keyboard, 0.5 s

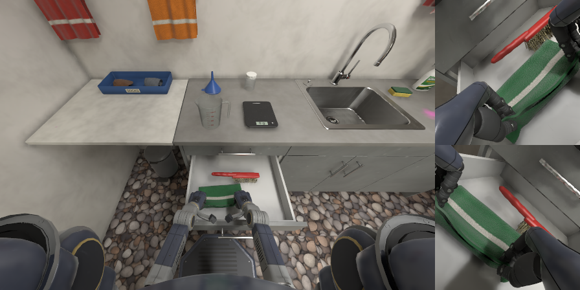R 103 807 237, -6 100 5, -18 -6 98, 0, tips 17 34 125, 22 50 126, 2 49 125, -12 46 122, -28 49 109. L -77 807 234, 6 100 5, -19 6 -98, 1, tips 16 -35 125, 21 -51 126, 5 -51 125, -12 -47 122, -28 -49 110. Base. Head 0 52. Camera 839, 0 79 62, 100 0 0

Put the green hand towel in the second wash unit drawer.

R> d1 r2 s2 k1 z48 thumb -4 -56 16 index 2 49 8 middle -1 36 5 ring 0 27 -1 little 0 29 0 L> d1 r2 s6 k1 z46 thumb -4 55 15 index 2 -47 8 middle -1 -33 4 ring 0 -26 0 little -1 -27 0
